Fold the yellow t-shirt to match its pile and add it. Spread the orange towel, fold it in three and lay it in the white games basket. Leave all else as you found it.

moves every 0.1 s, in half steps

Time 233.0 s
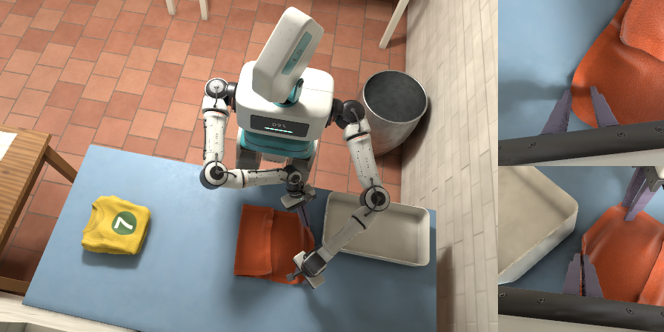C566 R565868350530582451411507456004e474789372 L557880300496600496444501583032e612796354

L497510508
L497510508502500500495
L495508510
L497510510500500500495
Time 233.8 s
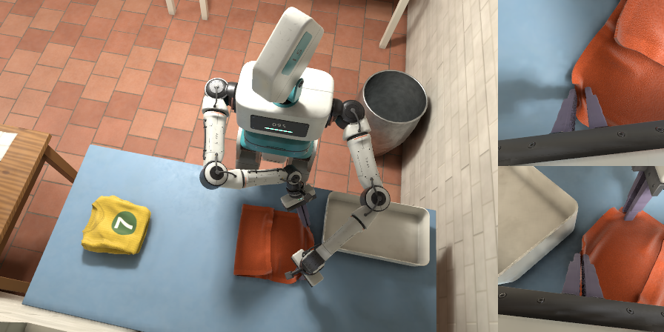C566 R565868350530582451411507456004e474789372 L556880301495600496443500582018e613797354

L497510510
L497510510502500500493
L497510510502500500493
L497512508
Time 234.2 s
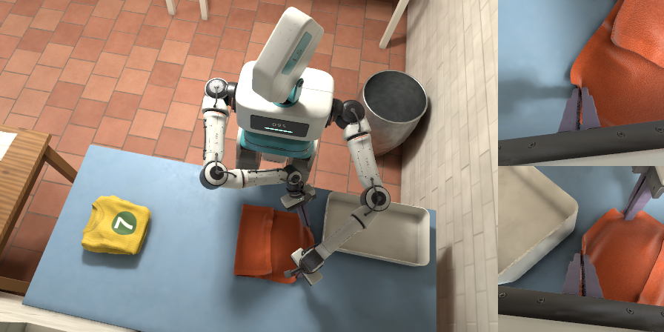C566 R565868350530582451411507456004e474789372 L555880302495600496443500582005e613797354

L497510508
L497510510
hold
hold
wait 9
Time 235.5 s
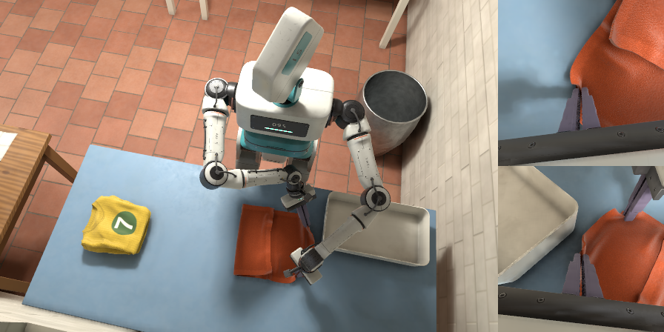C566 R565868350530582451411507456004e474789372 L555880303495600496443500582005e613797354

L499502506502502498500
L497492506
L494482503502500500500
L490474501502494500500
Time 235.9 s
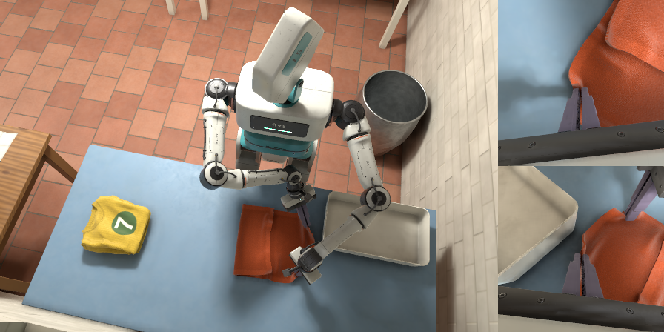C566 R565868350530582451411507456004e474789372 L554878304496600498444500583005e613796354

L486470503502486500500
R498498500500502498500 L482470502500478500500
R494486503502508496500 L480470502500474502500
R487472507507514493500 L478470504502474502500
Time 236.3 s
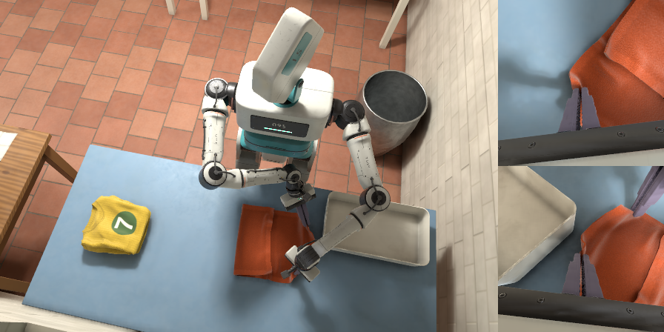C566 R564866350530582451409509459004e473789372 L550870304496600497430499572005e611793353

R475468508509520493500 L473470506500474502500
R467468507510522497500 L471472505500474502500
R463470509510524499500 L471472505500474502500
R459472508510524499500e480482500 L467474505500474502500
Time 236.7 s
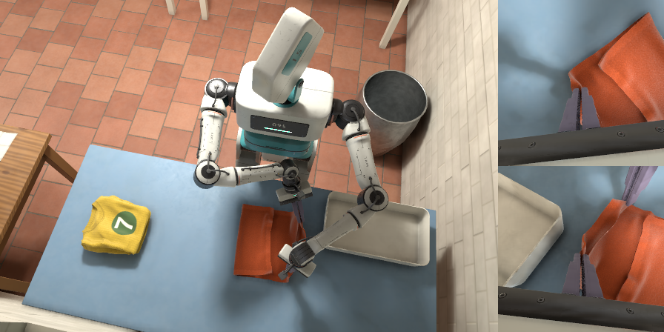C566 R556859352525584453404515476004e468787372 L544864305495600496417498556005e609791352

R457476508510524499500e480480500 L465478507500476502500
R455478510512524499500 L465480507500474502500
R453480510510526499500 L463482507500474502500
R451484510510526499500 L461484506500474502500
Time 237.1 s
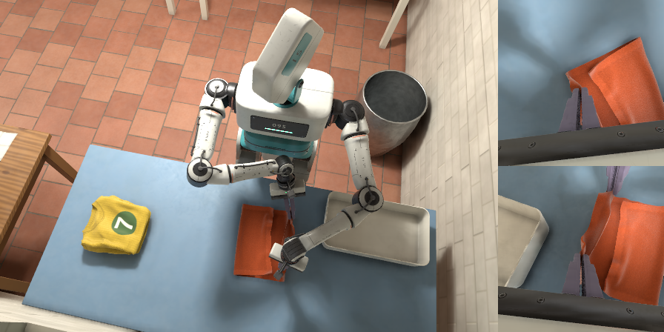C566 R546854354517588455402517495004e462784372 L536859307494600495408496539004e604790350

R451490512510524499500 L459488506500474504500
R451492512510524497500 L459492506500474504500
R451496512510526497500 L461494506500476502500
R451500512510526499500 L461496506500476502500
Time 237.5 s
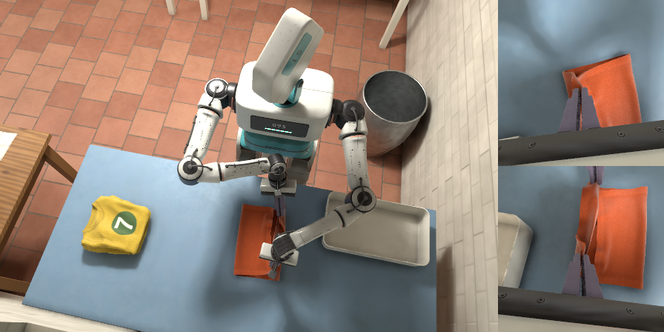C566 R535852357511591460403519515004e454784374 L527858308493600494402494521004e598789350

R451504512510524499500e469496509 L461502506498474502500
R451506510510524497500e467500513 L461506506498474504500
R453510510510526497500 L461508506500474504500
R455516512510526499500 L463510507500474504500
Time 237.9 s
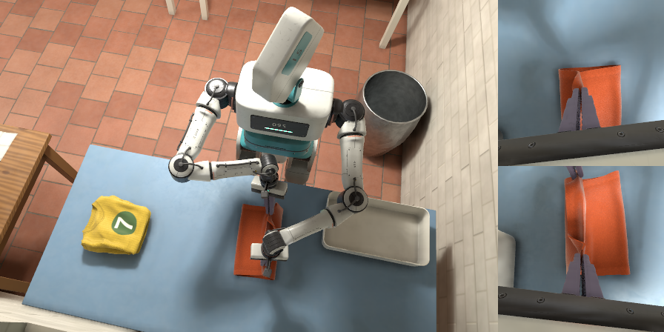C566 R525854359506593465408519534004e447785376 L518859310492599492400492501004e591789350

R457520510508524499500 L465514507500474504500
R459520508508526499500 L467516505500476502500
R461522508508526497500 L469518505500476502500
R465526509510526497500 L471520505500474504500
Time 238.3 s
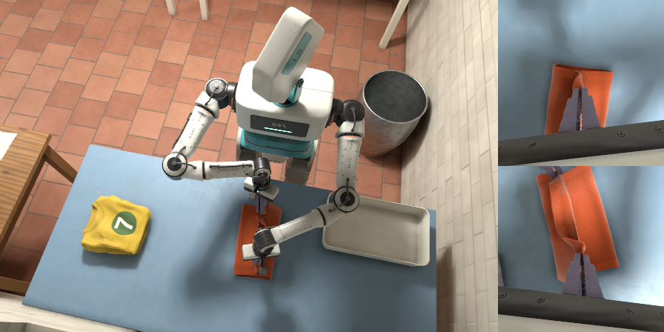C566 R516859361502595470416518552004e440789380 L511863311492599490402490482004e584791351

R467528509510526497500 L474522504500474504500
R471530507508526497500 L478524504498474504500
R473530506508524497500e483512512 L480524504498474504500
R478530504508524499500 L484526505500474504500
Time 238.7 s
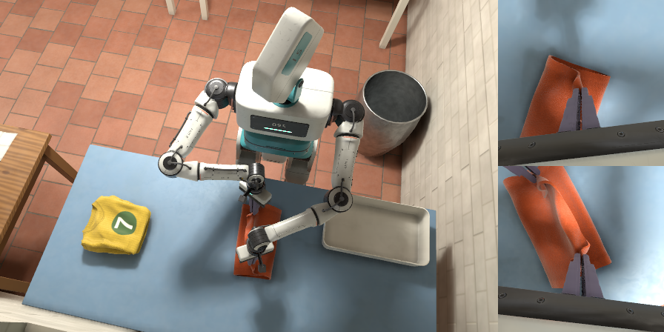C566 R510865362499597476427516566004e436793383 L507867312491599488407488465004e580795352

R484530503508526497500 L486526501500476504500
R486530505508524497500 L488524501500478504500
R490526503508516499500 L494522501498484502500
R496522502508508501500 L496518502498492500500
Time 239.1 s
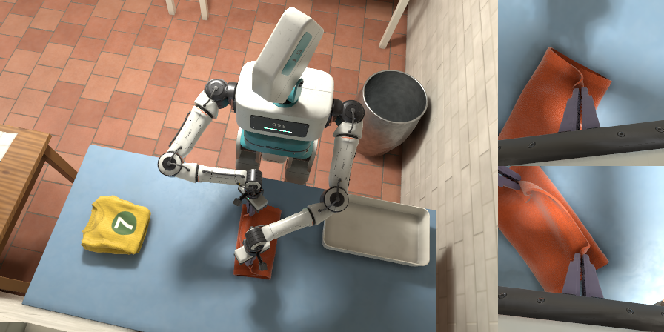C566 R507872363497599483439512579004e435796385 L504873312491599486415485450004e578798353

R498514502506502501500 L498510502
L500504500
R500500500
hold
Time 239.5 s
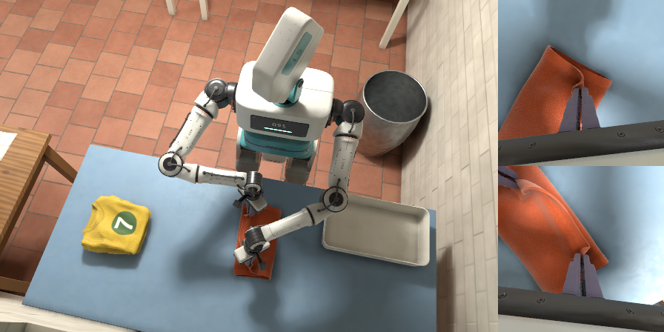C566 R506873363497599485439510579004e435797385 L504874312491599486415485450004e577798354

hold
R500500498 L500500498
R500502496 L498500496500500502500
R501502494 L499498492500500504500
R501504494502500500500 L501498490502500504500
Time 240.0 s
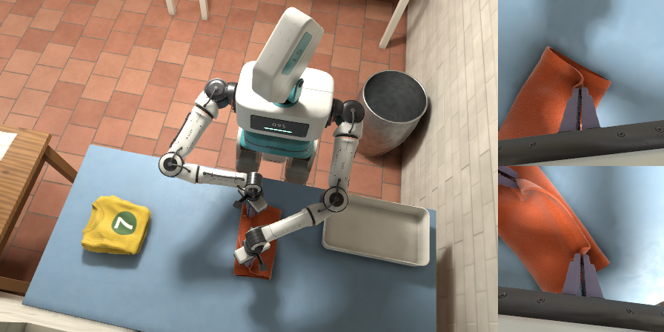C566 R507873362497599485439510579004e435797385 L504874311490598486415484450004e578798353

R500504496 L499498492
R500502498502500498518 L498500496500500502518
R500500498 L498500498
hold
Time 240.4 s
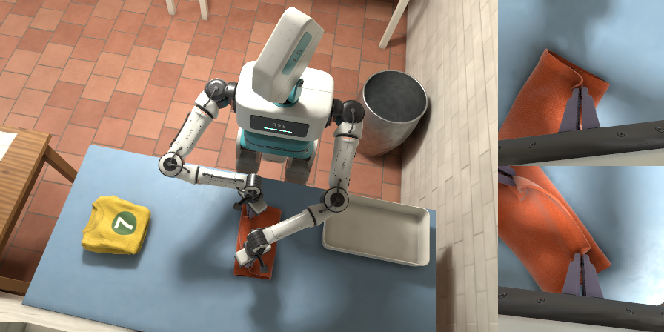C566 R507873361498599486439510579004e435798385 L504874310488598486415483450004e578798353

hold
hold
hold
hold
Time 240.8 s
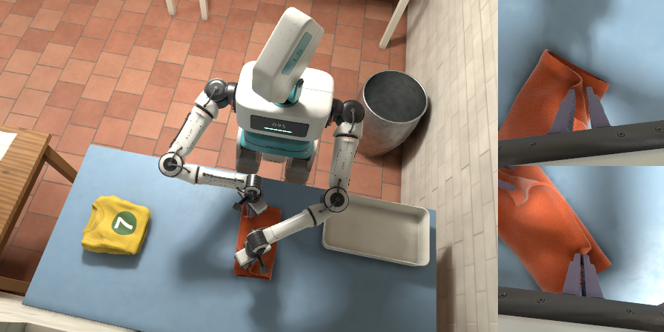C566 R507873361498599486439510579004e435798385 L504874310488598486415483450022e578798353

hold
hold
hold
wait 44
R498500502 L498500500
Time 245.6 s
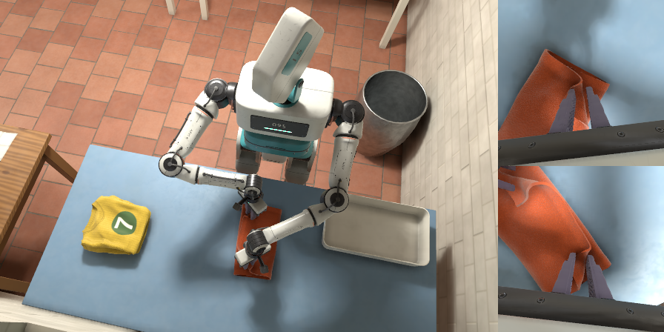C566 R507873361498599486439509579022e435798385 L504874310488598486415483450022e578798353

R491502507 L488500499500500502500
R485502513 L476502498499500506500
R480502516 L472502497499500506500
R478502516 L472500495499500506500
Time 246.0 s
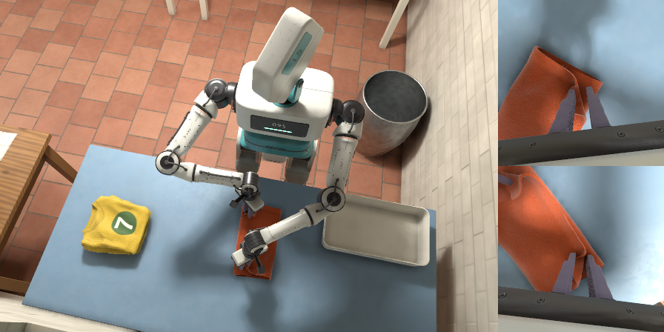C566 R503874364498599486439510579022e432798387 L499874310485598486416480450022e575799354

R480500516 L470500495499500508500
R480500516 L472500495499500508500
R480498516e483490510 L472496497499500506500
R479494514 L470494497499502506500
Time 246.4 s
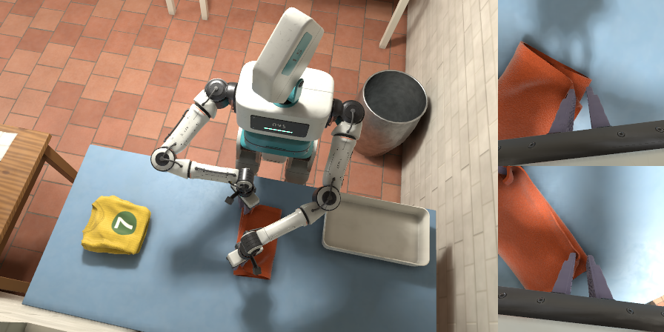C566 R499873368498599486439510579022e428797390 L492873309480597486417476450022e571799355

R479492514 L470492495499502508500
R481492514 L474492496501500508500
R489488509 L484490497
R498482502500496500505 L494482499500502500505
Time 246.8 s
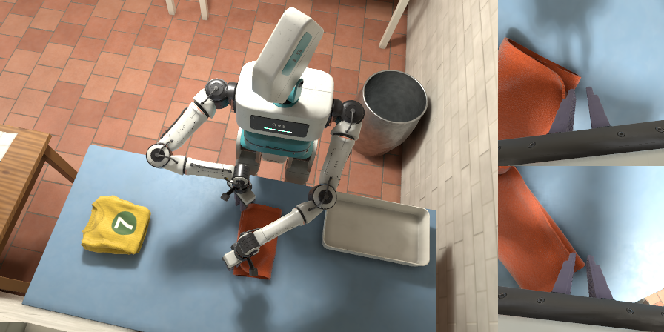C566 R496871370498599486439510579022e424795393 L488871308476596487418473450022e568799356

R500470500500494500500 L502468500498506496500
R500458500500492500509 L504456500499508494509
R500460500500488502500 L506458501499512494500
R502468498498486502506 L508470501501516494511
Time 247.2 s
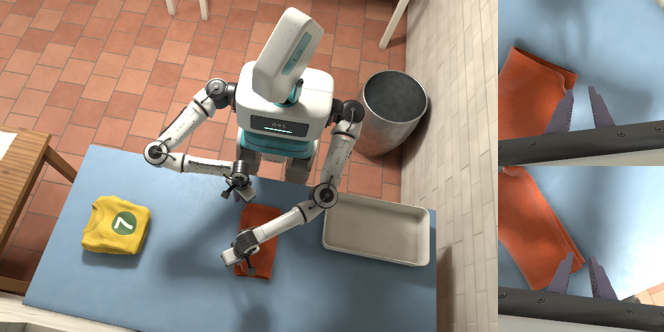C566 R496863370498599485433510574034e423791392 L489863308479597487413476457034e568794355

R508478497498482502500 L512480497501520494500
R512484497496478502503 L514484499501522494500
R518488496496476502500 L520488498501522494500
R525488494496478502500 L524490496501522494505
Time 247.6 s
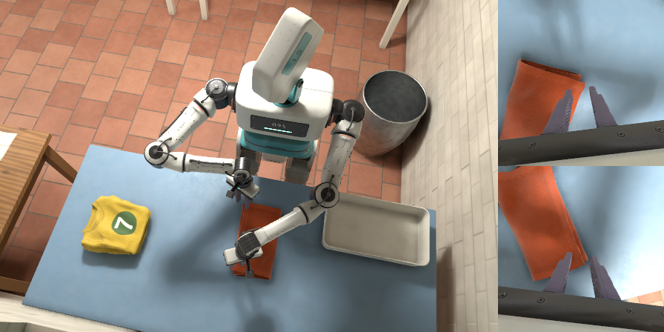C566 R499859369500598482422511561037e424789391 L493860308482598491406480472039e568791355

R531490493496478502500e524486478 L531490495501522492500
R537492491496478504505 L535490493501522492503
R543492492496478504500 L541492494501524494500
R549494492496478502503 L545494492501524494500
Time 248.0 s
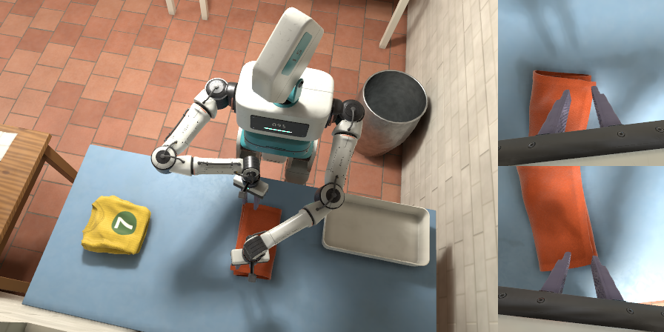C566 R508857367501598479412511547045e431787385 L501858306485599494402485490042e572790353

R553494489496478502500 L549496492501522494500
R557496489494478501503 L551496493501522494505
R563496488494478501500 L557496489501522494500
R567496488496478502500 L561498490501522494500
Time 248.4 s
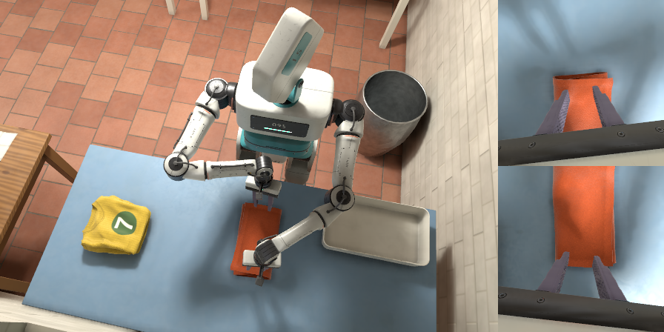C566 R521856365503597476405511531048e442787379 L513857304489599496401489506047e580789351

R563498488496480502500e557494475 L557500489501520494500
R555498489496482500500e548494482 L551500491501518494503
R541498492498488500500e531498489 L537500495500512496500
R526500496498492500503e521500494 L522500496500506498500
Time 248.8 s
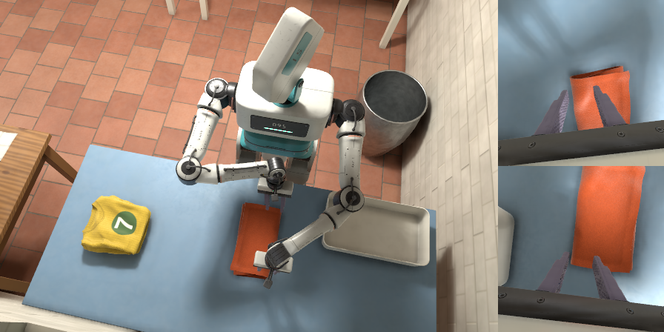C566 R532856363505597474402510520048e453786374 L523857303492600498402492518050e587788350

R512502499 L510502499500504498500
hold
hold
hold
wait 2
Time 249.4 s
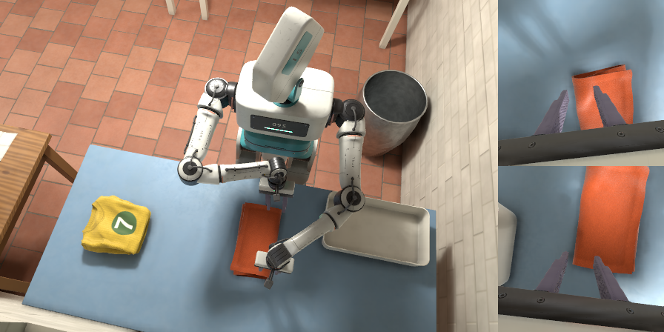C566 R533856363505596474402511518051e454786374 L523857303493600498402493519050e588788350

R490500501 L492500503498500500500
R478500502502500500500 L479500508496500500500
R462500502 L461500514494500497500
R447502503504500500500 L446500519490500497500
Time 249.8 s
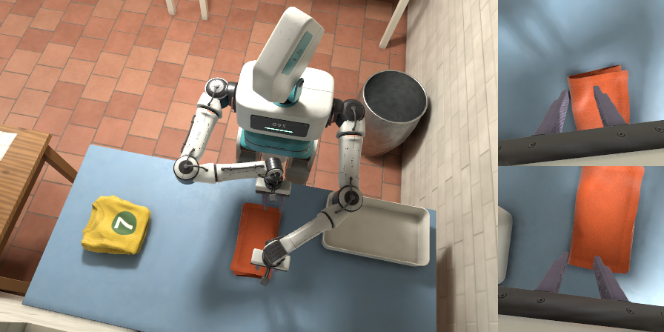C566 R529856363505597475402510519051e449786376 L520857304493600496402494519050e585788350

R437504504506500501500 L438502522488498497500
R433506506506500501500 L435504524486498495500
R437508504506500503500 L440506523484500495500
R443510505506500503500e449490527 L444506519484500495500
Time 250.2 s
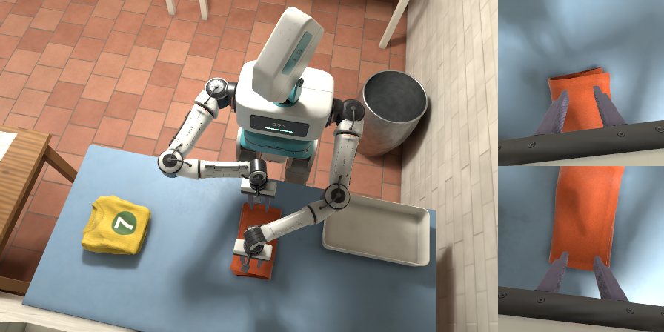C566 R514857364505598479402509519051e436786382 L505858309497599485402500519050e575788352

R451512506e459494526 L450508515486500497500
R457514506504500500500 L457510512486500497500
R463518507506500503500 L465514509486500497500
R469520505506500503500 L469520505488500497500
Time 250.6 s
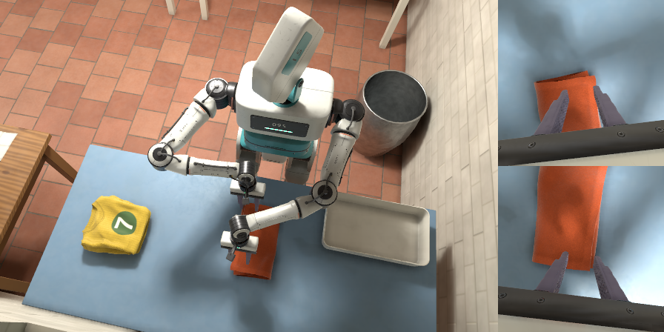C566 R504861365504598482402508519051e427786388 L495860312500597474402505519050e566788355

R478530504 L478530504494500497500
R484538503 L484538503
R492532501 L490534501
R496520500 L494522501
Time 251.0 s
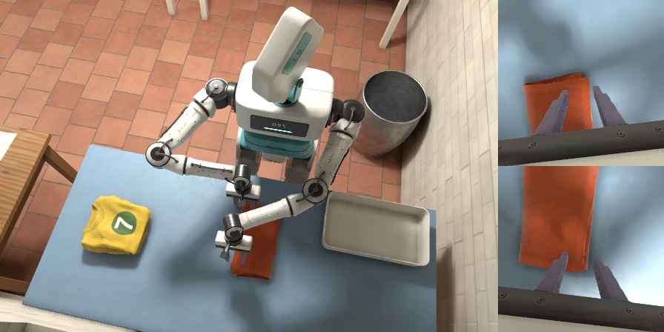C566 R500868366504599484402507519051e425789390 L491867313502596472402507518050e560792358

R498510500
L500502500
hold
hold
R502502500 L500502500
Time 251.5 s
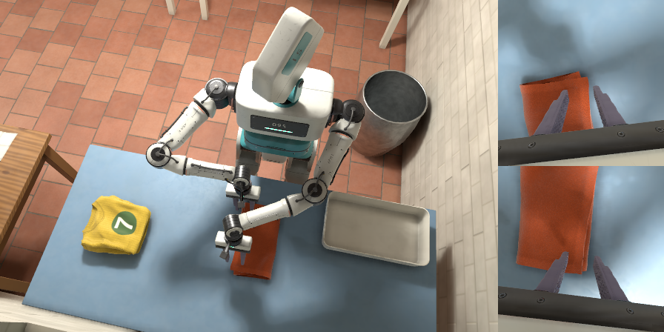C566 R500869366504599483402507519051e425790390 L491868313501596472402507518050e560792358

R502504500 L500506500
R500510500 L500512500
R500514500 L502514502
R502518500 L502518502
